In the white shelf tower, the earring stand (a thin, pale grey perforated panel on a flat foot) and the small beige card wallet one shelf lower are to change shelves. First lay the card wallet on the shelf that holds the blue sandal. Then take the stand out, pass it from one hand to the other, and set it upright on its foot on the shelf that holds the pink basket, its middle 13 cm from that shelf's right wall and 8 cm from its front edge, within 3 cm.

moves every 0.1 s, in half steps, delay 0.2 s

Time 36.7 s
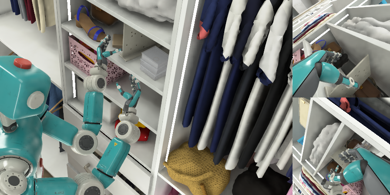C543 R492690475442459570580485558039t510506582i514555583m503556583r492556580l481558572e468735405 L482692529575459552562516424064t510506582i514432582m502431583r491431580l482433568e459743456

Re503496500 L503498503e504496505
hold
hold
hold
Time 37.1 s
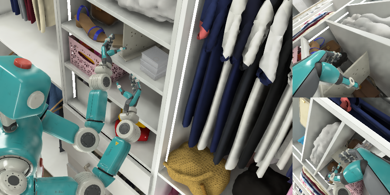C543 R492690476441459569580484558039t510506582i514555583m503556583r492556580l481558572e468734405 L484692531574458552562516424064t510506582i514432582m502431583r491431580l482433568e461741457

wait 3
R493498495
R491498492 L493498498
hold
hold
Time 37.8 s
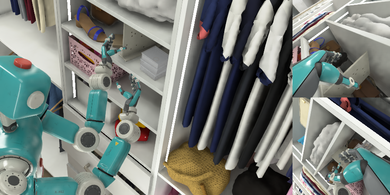C543 R492690476441458569580484558039t510506582i514555583m503556583r492556580l481558572e468734405 L484692531574458552562516424064t510506582i514432582m502431583r491431580l482433568e461741457

hold
L508498506t500496501i500503501m500504500r500505500l500502501
L520498515t500488500i500512500m500512500r500512500l500508504
L530500522499500498500r500512500l500510504e513476516
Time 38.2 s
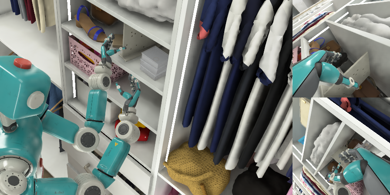C543 R492690475441458569580484558039t510506582i514555583m503556583r492556580l481558572e468734405 L484692531574458552563516424064t510506582i514432582m502431583r491431580l482433568e461741457

L534500526t499491499i500509499m500512500r500511500l500512503e515470519
L529500523t499490500i500509500m500510500r500510500e515468516
L521498516t500493500i500504500m500503500r500507500l500506500e513472510
L513496510t500495500i500504500m500504500
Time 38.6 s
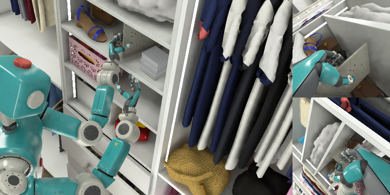C543 R492690476441458569580484558039t510506582i514555583m503556583r492556580l481558572e468734405 L492692537574458552563515423040t510494582i514444583m502445583r491445580l482445572e463737461

L508496506t501493499i500503499m500503499l500502500
L503498503t501485497i500508499m500506499l500501500
Lt500495500i500503500m500502500
Lt499504501i500500501
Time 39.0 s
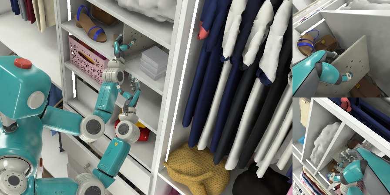C543 R492690475441459569580484558039t510506582i514555583m503556583r492556580l481558572e468734404 L495692539574458552563515423025t510486582i513450582m502451583r491451580l482449572e465733462

Lm500498500
Lt500496500i500505500m500505500r500502500l500502500
Lt502483497i501510498m500508499
Li501510498m500510497
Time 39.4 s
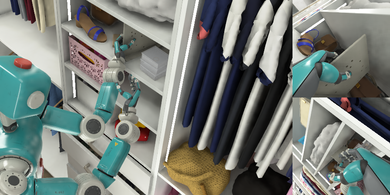C543 R492690476441459569580484558039t510506582i514555583m503556583r492556580l481558572e468734404 L495692539574458552563515423024t509485582i514452583m502452583r491451580l482449572e465733463

Lt502485496i500510497m501509496
Lt502486495i499510496m501509495
Lt502482492m501509495
Lt502480490m500509495
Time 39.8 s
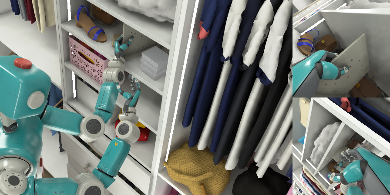C543 R492690476441459569580484558039t510506582i514555583m503556583r492556580l481558572e468734404 L495692539574458552563515423001t511472581i514461582m503462580r492452580l482451572e465733463

Lt502480489m500508495
hold
Li500510496
hold
hold
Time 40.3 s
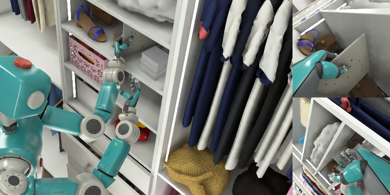C543 R492690476441459569580484558039t510506582i514555583m503556583r492556580l481558572e468734404 L495692539574458552563515423000t511471581i515461582m504462580r492452580l482451572e465733463

L495490497503500497500
L493484495
L493484495503500497500
L495490497
L495494497
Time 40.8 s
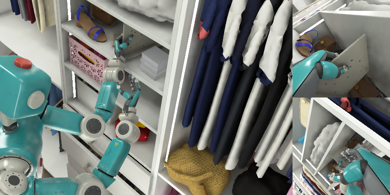C543 R492690476441459569580484558039t510506582i514555583m503556583r492556580l481558572e468734404 L495690539574457552563516424000t511471581i515461582m504462580r491452580l482451572e465733463

hold
hold
L496498498502500499500
hold
L495496497
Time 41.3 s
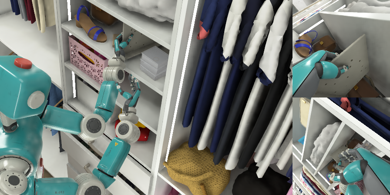C543 R492690476441459569580484558039t510506582i514555583m503556583r492556580l481558572e468734404 L495689539574456552563516424000t511471581i515461582m504462580r492452580l482451572e465732463

L492496496
L483498495500504500500
L474498490500510500500e482544525
L460496486499518498500e461572547
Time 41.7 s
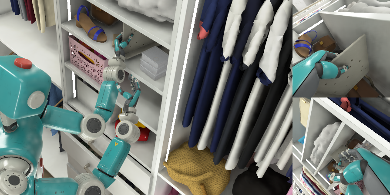C543 R492690476441459569580484558039t510506582i514555583m503556583r492556580l481558572e468734404 L495689539574456551563516424000t511471581i515461582m504462580r492452580l482451572e465732463

L449496482499526498500e448576560
L444498481502532499500
L445498483502534499500
L446496485502532499500
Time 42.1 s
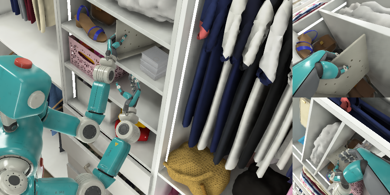C543 R492690476441459569580484558039t510506582i514555583m503556583r492556580l481558572e468734404 L488689537579457543553515416000t511471581i515461582m504462580r491452580l482451572e457746473

L446496487502532499500
L446496490500532500500
L447496492500532500500
L451496494502532499500
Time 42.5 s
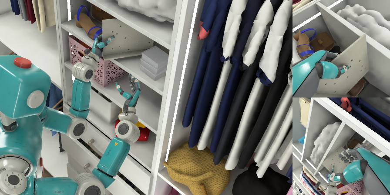C543 R492690476441459569580484558039t510506582i514555583m503556583r492556580l481558572e468734404 L477690534587456522531515406000t511471581i515461582m504462580r491452580l482451572e444755485

L454496494502532499500
L460498492500532500500
L464498491499532498500
L468498490500532497500
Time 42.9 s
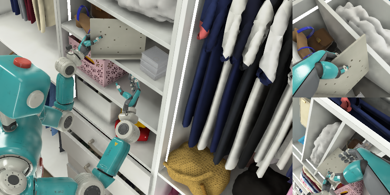C543 R492690476441459569580484558039t510506582i514555583m503556583r492556580l481558572e468734404 L467689533590457501508516402000t511471581i515461582m504462580r491452580l482451572e431757495

L471496490502532499500
L477496488502532499500
L481498487499532498500
L487498484499532498500
